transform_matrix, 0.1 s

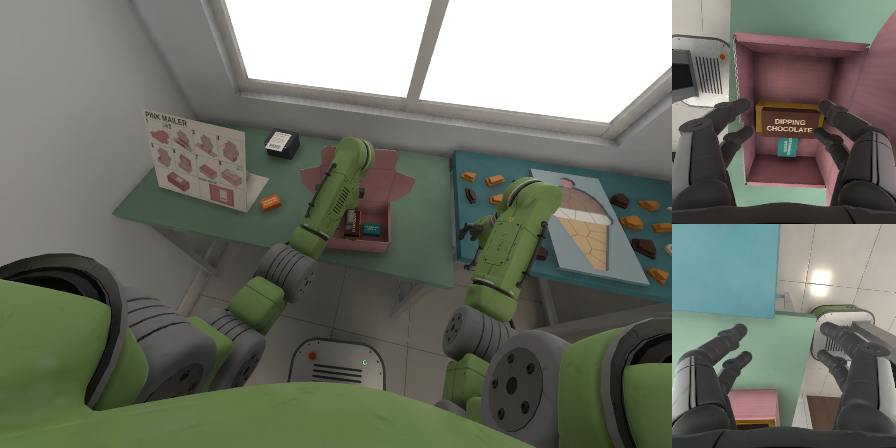R 440 -362 924, 0 0 -100, -100 0 0, 81, tips 19 -49 147, 18 48 147, -18 49 147, -18 -49 147. L 533 32 922, 0 9 -100, 100 5 0, 76, tips 19 46 147, 18 -46 147, -18 -46 147, -18 46 147. Base. Head 6 58. Camera 102 6 1556, 53 6 -85, 11 -99 0
right matrix: -0.002 -1.000 0.002 0.440 -1.000 0.002 -0.002 -0.362 0.002 -0.002 -1.000 0.924; gripper: 0.081; thumb: 0.019 -0.049 0.147; index: 0.018 0.048 0.147; middle: -0.018 0.049 0.147; ring: -0.018 -0.049 0.147
left matrix: -0.051 0.999 -0.001 0.533 0.994 0.051 0.093 0.032 0.093 0.004 -0.996 0.922; gripper: 0.076; thumb: 0.019 0.046 0.147; index: 0.018 -0.046 0.147; middle: -0.018 -0.046 0.147; ring: -0.018 0.046 0.147
base: 0.000 0.000 0.000
head: 0.106 1.011

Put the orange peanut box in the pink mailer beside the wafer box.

right matrix: -0.002 -1.000 0.003 0.440 -1.000 0.002 -0.003 -0.362 0.003 -0.003 -1.000 0.924; gripper: 0.082; index: 0.018 0.049 0.147; middle: -0.018 0.049 0.146
left matrix: -0.125 0.992 -0.021 0.528 0.986 0.127 0.112 0.084 0.114 -0.006 -0.993 0.923
